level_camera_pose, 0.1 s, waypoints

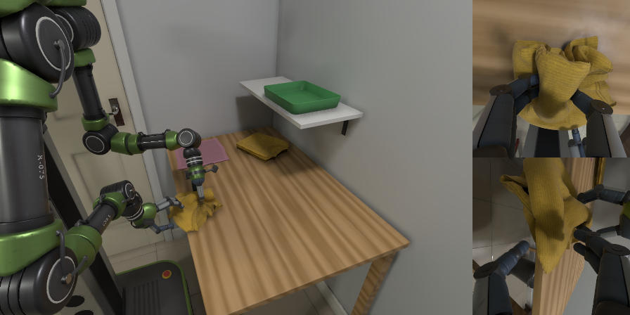R -246 646 658, 65 54 53, 42 -84 34, 70, tips 0 -44 145, 12 42 147, -12 43 147. L -164 645 754, 0 100 0, 33 0 -94, 25, tips 0 22 146, 12 -21 147, -12 -20 147. Base. Camera 1457, -2 52 85, 100 3 0
R439661414565554553542416534070t500500500i500500500m500500500 L459661438500600500533500406025t500500500i500500500m500500500 B500500500

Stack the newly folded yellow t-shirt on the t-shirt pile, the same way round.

R438661414565554553542416534070 L459663439500600500533500406021t500498500i500502499m500501500
